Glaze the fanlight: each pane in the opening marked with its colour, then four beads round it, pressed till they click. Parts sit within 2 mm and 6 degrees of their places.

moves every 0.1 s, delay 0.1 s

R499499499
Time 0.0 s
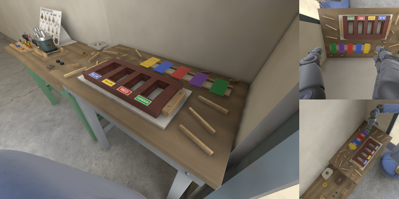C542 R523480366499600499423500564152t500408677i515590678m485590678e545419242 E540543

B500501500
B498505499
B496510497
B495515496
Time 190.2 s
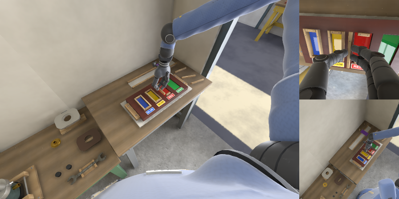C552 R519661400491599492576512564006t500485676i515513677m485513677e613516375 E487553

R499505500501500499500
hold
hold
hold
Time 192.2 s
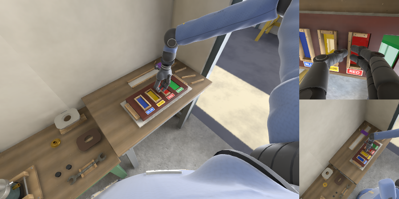C552 R520668401489599491576514564006t500485676i515513677m485513677e619529375 E487553

Rt500504499i500496499m500497499
Rt500500499i500500501m500500501
Rt500499500i500502500m500502500
Rt500497500i500503500m500503500
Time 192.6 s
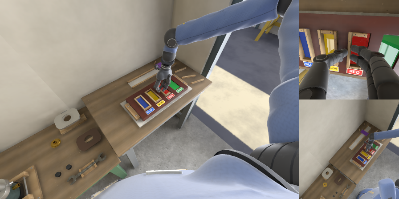C552 R520668401489599491576514564008t500484677i515514678m485514678e619529375 E487553

Rt500498500i500502499m500502499
Rt500498500
R499498499502500498500i500501500m500501500
R499495498504500495500
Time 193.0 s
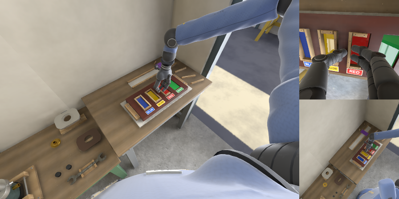C552 R520668401489599491576514564012t500482677i515516677m485516677e619529375 E487553

R499494498506501493500m500501501
R498494498506501492500m500501501
R499496498504500494500
Ri500501501
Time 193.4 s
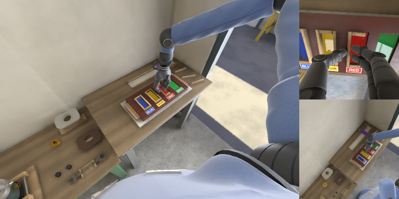C552 R520667401497600499577503564013t500482677i515516678m485517678e613526377 E487553

hold
hold
Rt500505500i500495500m500495500
Ri500494500
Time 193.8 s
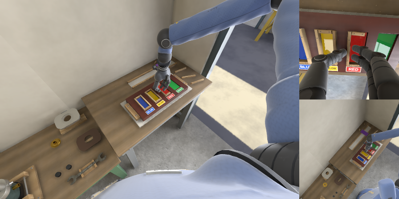C552 R521667401500600500577500564014t500482677i515518678m485517678e612525378 E487553

Rt500505500i500494500m500495500
Rt500505500i500494500m500494500
Rt500505500i500494500m500495500
Rt500501500i500499500m500499500
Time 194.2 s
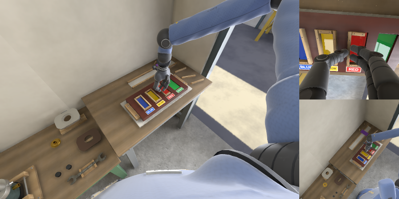C552 R521667401500600500577500564002t500487677i515511679m485512678e612525378 E487553

R499499499t500504498i500497498m500498498
R499501499m500498498
R499504498t500506497i500495498m500495498
R499507498t500505498
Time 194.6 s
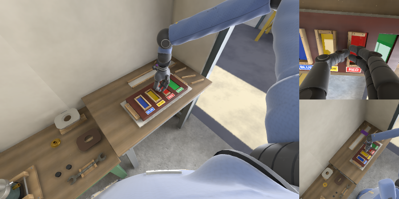C552 R521667401500600500577500564000t500490676i515509678m485509677e611525378 E487553

R500509498
R500508499
hold
hold
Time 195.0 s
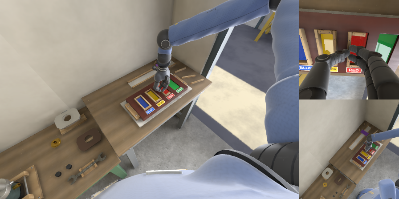C552 R520668402500600500577500564000t500490676i515508677m485508677e611526379 E487553

R500501499t500502500i500498500m500498500
R502494502t500501500i500500501m500500501
R509487511500502500500t500499500i500502500m500502500
R517481522500506500500t500497500i500504500m500504500e514490492
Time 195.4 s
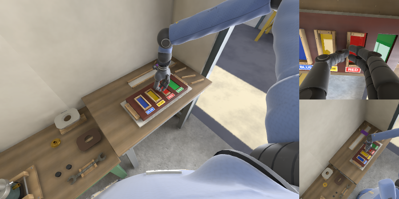C552 R521666403500600500577500564000t500490676i515508678m485508677e612525378 E487553

R526484534500518501500t500495500i500508500m500507500e517496491
R533490544499531502500t500491500i500511500m500510500e523506490
R537496548499541502500t500492500e523514491
R537498550500546503500t500494500m500506500e520515492
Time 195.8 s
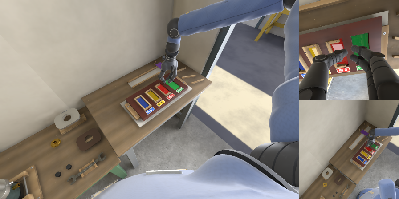C552 R536661422497600499596503526014t500481676i515518678m485517677e622525373 E487553

R536499550500547503500m500503501e518517493
R536498549501547503500m500502501e516519494
R536498548502548503500e513518495
R536498548503548502500
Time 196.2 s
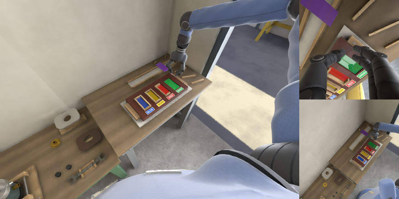C552 R550661441493600502593507464020t500478676i515520678m485520678e628530370 E487553

R534499547503544502500
R531500544503537501500
R525505536503525500500
R517508528502514500500
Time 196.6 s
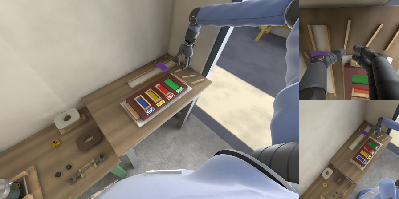C552 R564662461493599508556511418020t500478676i515520678m485520678e630536370 E487553

R509510516502506500500
R502508506
R499504500
R499500499
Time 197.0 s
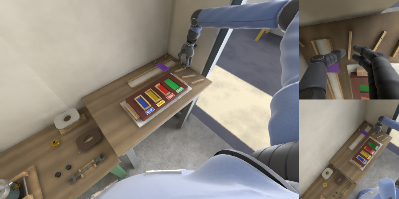C553 R568666468493599510548512413020t500478676i515520678m485520678e628540371 E487553

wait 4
R499498498
hold
R499497498
hold
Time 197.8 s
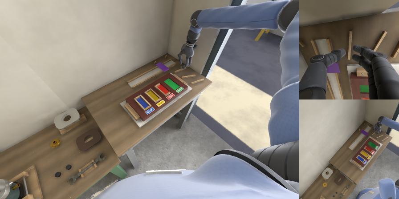C553 R568666468494599511549513414020t500478676i515520678m485520678e628541371 E487553

R499498499
R499500499
R498505500
R498511501
